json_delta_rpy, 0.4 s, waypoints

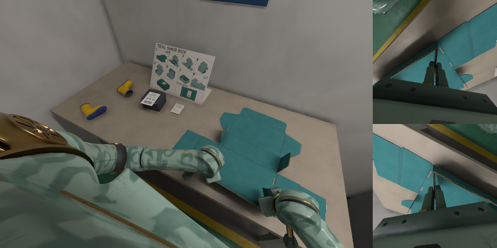R 385 -125 870, 38 1 -92, -64 73 -26, 6. L 371 107 871, 37 2 -93, 65 71 27, 6. Base. Head 35 50. Camera 103 44 1456, 53 37 -77, 57 -82 0

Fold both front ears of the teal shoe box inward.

{"right": {"position": {"x": 3.7, "y": -10.6, "z": 1.6}, "rotation": {"roll": 4.8, "pitch": 0.7, "yaw": -12.0}, "grip": 0.07}, "left": {"position": {"x": 8.0, "y": 28.7, "z": 3.3}, "rotation": {"roll": -13.1, "pitch": 3.5, "yaw": 33.4}, "grip": 0.07}, "base": {"forward": 0.0, "left": -0.1, "turn_left": 0.0}}
